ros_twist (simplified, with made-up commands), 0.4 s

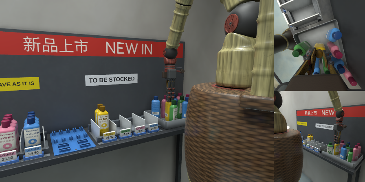R 464 -359 146, 0 0 -100, 76 -65 -1, 25. Base. Camera -35 662 368, 58 -80 -16, -81 -59 0

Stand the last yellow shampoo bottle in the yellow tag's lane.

twist: {linear: {x: 0.000, y: -0.001, z: 0.118}, angular: {x: -0.01, y: 0.00, z: 0.00}}
gripper: {position: 0.019}
cmd_vel: {linear: {x: 0.000, y: 0.000}, angular: {z: 0.000}}
